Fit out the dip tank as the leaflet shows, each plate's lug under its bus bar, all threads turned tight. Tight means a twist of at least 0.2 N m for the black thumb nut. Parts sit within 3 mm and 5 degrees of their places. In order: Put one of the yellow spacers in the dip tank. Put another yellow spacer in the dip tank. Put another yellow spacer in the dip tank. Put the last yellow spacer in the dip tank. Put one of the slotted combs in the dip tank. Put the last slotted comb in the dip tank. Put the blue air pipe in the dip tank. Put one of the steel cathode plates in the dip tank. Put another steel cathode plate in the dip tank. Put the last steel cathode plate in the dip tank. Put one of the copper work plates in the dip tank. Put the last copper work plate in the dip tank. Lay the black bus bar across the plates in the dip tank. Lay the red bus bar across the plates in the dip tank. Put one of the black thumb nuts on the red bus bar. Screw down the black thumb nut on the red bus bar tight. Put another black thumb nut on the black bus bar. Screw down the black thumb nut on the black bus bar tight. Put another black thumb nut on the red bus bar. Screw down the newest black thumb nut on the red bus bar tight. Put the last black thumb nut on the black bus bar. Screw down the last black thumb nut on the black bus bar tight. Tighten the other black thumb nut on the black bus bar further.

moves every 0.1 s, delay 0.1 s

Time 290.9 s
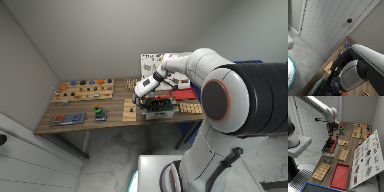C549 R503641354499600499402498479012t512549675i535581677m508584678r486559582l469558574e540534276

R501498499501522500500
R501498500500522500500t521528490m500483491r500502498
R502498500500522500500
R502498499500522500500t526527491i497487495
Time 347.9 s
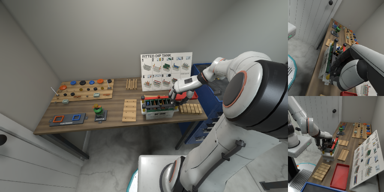C549 R557641359498600500402498517015t522547676i534583678m509584678r486557590l470556581e549534276

R500500499500516499500r500500496
R500500499500520499500t503532488m498483492r499501496l500501497
R500499499501521500500t505532488r499501496l500501497
R500499500501521500500
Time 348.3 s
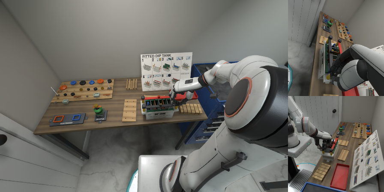C549 R557641359498600500409499541014t518548676i535582678m509585678r486557585l470557577e547533270

R500499500501520499500t508532488i496486495r500501497l500501497
R500499500501520499500
R500499500501521499500
R501499500500521500500t511532488r500502498l500501498
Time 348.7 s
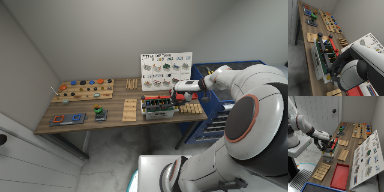C549 R556641359498600500425499567014t516548676i535581678m508585678r486558581l469559574e542532261

R501499500500521500500
R500499500501521499500
R500499499501521499500t515531488i496485494r499502499
R500499499500521499500
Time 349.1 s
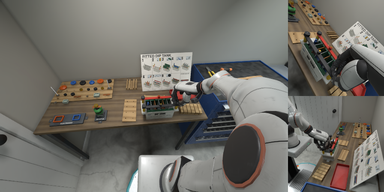C549 R557641359499600501449498586012t515549676i535581678m508584678r486560580l469559572e537532252

R500499500500521499500
R499499500501521499500t516531489
R499499499500521499500
R499499499500520499500t517532488
